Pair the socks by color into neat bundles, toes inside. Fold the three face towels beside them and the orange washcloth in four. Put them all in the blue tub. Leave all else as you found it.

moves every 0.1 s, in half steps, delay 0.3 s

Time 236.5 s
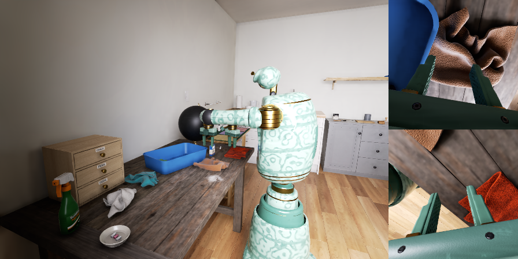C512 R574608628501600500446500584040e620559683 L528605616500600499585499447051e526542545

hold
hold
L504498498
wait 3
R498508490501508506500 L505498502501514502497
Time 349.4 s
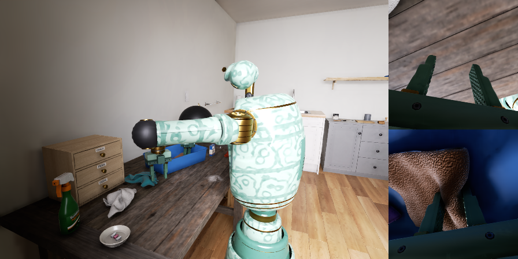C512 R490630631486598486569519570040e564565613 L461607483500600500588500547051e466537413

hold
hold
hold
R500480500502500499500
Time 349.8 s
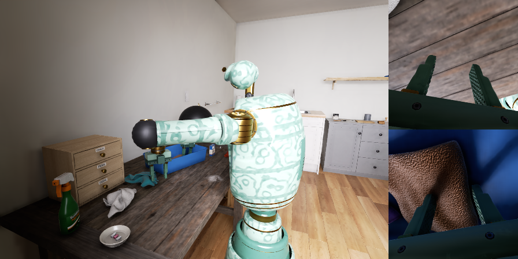C512 R490630631487598486569519570054e564565613 L461607483500600500588500547051e466537413

R500460500505500496500
R499450498506500495500
R498452496505500496500
R499452494504500494500
R502452490506500493500
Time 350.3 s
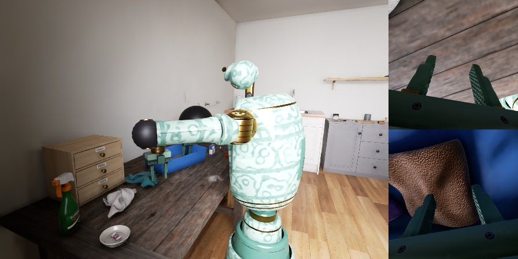C512 R490623631489599489569515571054e564562615 L461607483500600500588500547051e466537413

R505450482507500492500
R506450475507500492500
R510452469506500495500
R511452464506500495500
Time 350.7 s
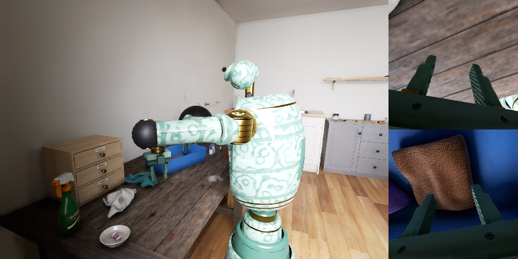C512 R490612629493600494570509571054e564557616 L461607483500600500588500547051e466537413

R512450461506500493500
R512452459506500493500
R509472472
R504490489
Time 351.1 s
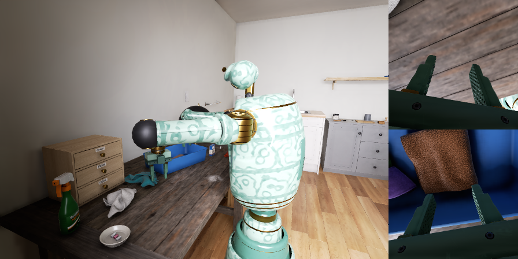C512 R492602621498600499570503571054e565552618 L461607483500600500588500547051e466537413

R502498499499500498500
hold
hold
R493500466500486500500 L489496519501504502500
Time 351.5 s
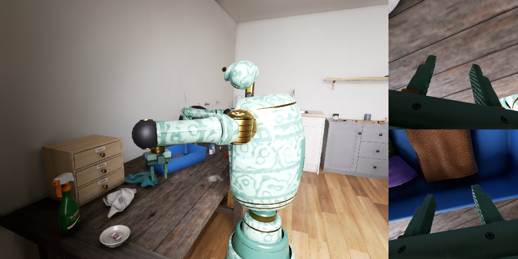C512 R493598618500600500570500571054e565549618 L461607483500600500588500547051e466537413

R484500434501474502500 L477494540502510504503
R481500423502470504500 L471496547502512504500
R483498422501470502503 L473496546503512505500
R483498422501470502500 L473494546503512505500
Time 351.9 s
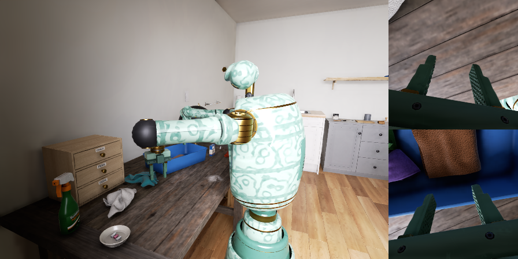C512 R491598611499600501563500578054e563550617 L459606487499600500590501543054e465537417

R481498423501470502500 L472494544503510505500
R483500422501470502500 L472494544501510506500
R483500422501470502500 L471494547501512506503
R483498422502470504500 L471494547503512505500
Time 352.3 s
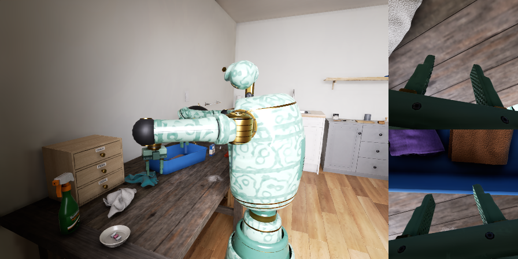C512 R487598594498600502544499590057e557551614 L452606497496600502593503536054e463538426

R483498422502470504500 L473494546503512505504
R483500422501470502500 L473494546503510505500
R483500422501470502503 L473496546503510505505
R481498423501470502500 L473496546503512505500
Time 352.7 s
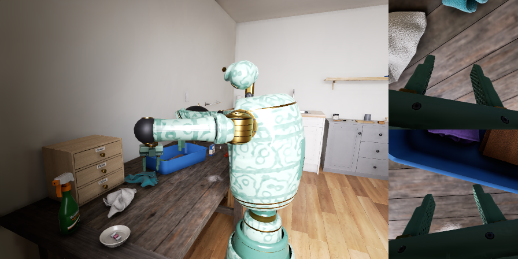C512 R483598577495600503522498597057e549552609 L446605507492600503596507527054e462539436

R481498423501470502500e461512461 L473494546503512505500
R483498422500470504500e462514458 L473494546503510505500
R485498427500472504500e465510459 L473496542503510505500
R492498455501484502500 L483496526
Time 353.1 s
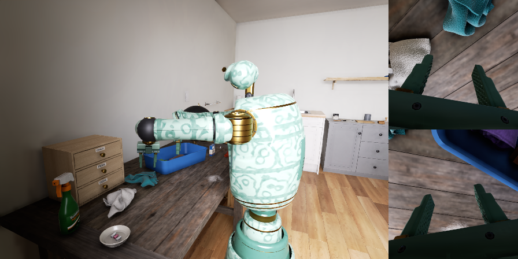C512 R478598560493600503499497600060e539553601 L440604517489599504598510519059e463540446

R498500486
hold
hold
R500498500
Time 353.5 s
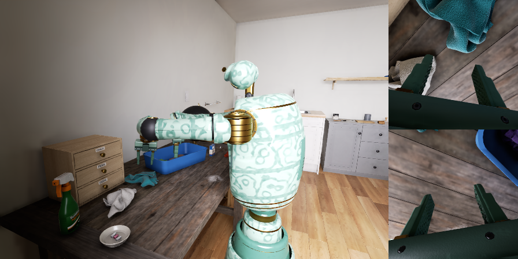C512 R476598550492600502487497599060e534554595 L436603523488599506598511514059e463541452

hold
R496502495504494505496 L500500487503504501500
R489508490514486511500 L498504463505512502500
R484512485521480517496 L497506446505518502497
R482514484522478518496 L495506443506520504500
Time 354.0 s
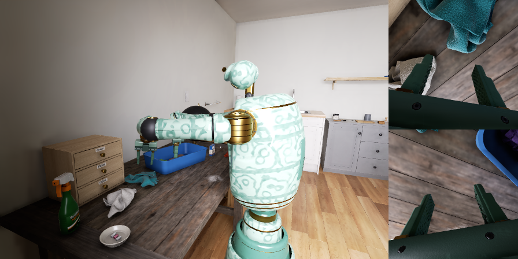C512 R476598550491600503486496599060e534554595 L436603523487599506598512514059e463541450

R481516487522478518496 L495504447506518504500
R481518489523478520496 L498504454507518501500
R481518489523478520496 L498504459507518501496
R481518487522478518496 L497504466505518502500
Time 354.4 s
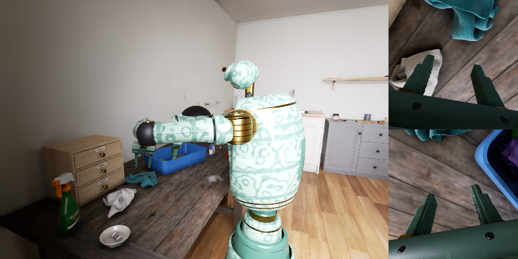C512 R472601547478596515474479594050e532558591 L435605512486598512599514502056e462544435

R480518490522478518496 L500502476506518504500
R480518492523478520496 L499500485506518504500
R481518493524480517496 L500500491505514502500
R481520493526484512500
